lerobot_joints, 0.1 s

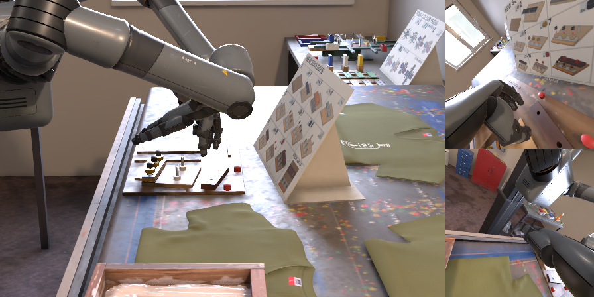R joints 60 117 -84 112 -40 84 55, 321 -351 191, -2 4 -100, -51 86 5, 28, tips 58 103 74, 33 143 96, 6 153 101, -22 145 97. L joints 110 24 -116 88 -94 76 -46, 514 11 85, 0 0 -100, -65 -76 0, 43, tips 17 -17 123, 26 -77 124, 6 -76 125, -13 -40 66. Torso joints 694. Base. Camera -84 -1615 657, 35 88 -32, 93 -37 0
{"right_j1.pos": 59.5, "right_j2.pos": 117.0, "right_j3.pos": -83.6, "right_j4.pos": 112.3, "right_j5.pos": -39.9, "right_j6.pos": 83.6, "right_j7.pos": 54.6, "right_grip.pos": 29, "right_thumb_x.pos": 58.2, "right_thumb_y.pos": 103.2, "right_thumb_z.pos": 73.7, "right_index_x.pos": 33.3, "right_index_y.pos": 142.9, "right_index_z.pos": 96.4, "right_middle_x.pos": 5.6, "right_middle_y.pos": 153.2, "right_middle_z.pos": 101.1, "right_ring_x.pos": -21.9, "right_ring_y.pos": 144.7, "right_ring_z.pos": 96.9, "left_j1.pos": 110.4, "left_j2.pos": 23.8, "left_j3.pos": -115.7, "left_j4.pos": 88.0, "left_j5.pos": -94.0, "left_j6.pos": 75.5, "left_j7.pos": -46.2, "left_grip.pos": 45, "left_thumb_x.pos": 16.6, "left_thumb_y.pos": -16.9, "left_thumb_z.pos": 123.1, "left_index_x.pos": 26.3, "left_index_y.pos": -76.6, "left_index_z.pos": 124.3, "left_middle_x.pos": 5.6, "left_middle_y.pos": -76.2, "left_middle_z.pos": 124.6, "left_ring_x.pos": -13.1, "left_ring_y.pos": -40.4, "left_ring_z.pos": 66.3, "t1.pos": 693.5, "forward.pos": 0.0, "left.pos": 0.0, "turn_left.pos": 0.0}

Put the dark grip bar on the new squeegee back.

{"right_j1.pos": 59.5, "right_j2.pos": 117.0, "right_j3.pos": -83.6, "right_j4.pos": 112.3, "right_j5.pos": -39.9, "right_j6.pos": 83.6, "right_j7.pos": 54.6, "right_grip.pos": 30, "right_thumb_x.pos": 58.7, "right_thumb_y.pos": 103.1, "right_thumb_z.pos": 73.7, "right_index_x.pos": 33.3, "right_index_y.pos": 142.9, "right_index_z.pos": 96.4, "right_middle_x.pos": 5.6, "right_middle_y.pos": 154.1, "right_middle_z.pos": 101.0, "right_ring_x.pos": -21.8, "right_ring_y.pos": 144.6, "right_ring_z.pos": 97.0, "left_j1.pos": 112.1, "left_j2.pos": 28.6, "left_j3.pos": -117.6, "left_j4.pos": 96.2, "left_j5.pos": -106.1, "left_j6.pos": 62.4, "left_j7.pos": -59.5, "left_grip.pos": 44, "left_thumb_x.pos": 16.7, "left_thumb_y.pos": -16.9, "left_thumb_z.pos": 123.1, "left_index_x.pos": 26.3, "left_index_y.pos": -76.6, "left_index_z.pos": 124.3, "left_middle_x.pos": 5.6, "left_middle_y.pos": -76.6, "left_middle_z.pos": 124.2, "left_ring_x.pos": -13.2, "left_ring_y.pos": -40.4, "left_ring_z.pos": 66.3, "t1.pos": 693.5, "forward.pos": -0.1, "left.pos": 0.0, "turn_left.pos": 0.0}
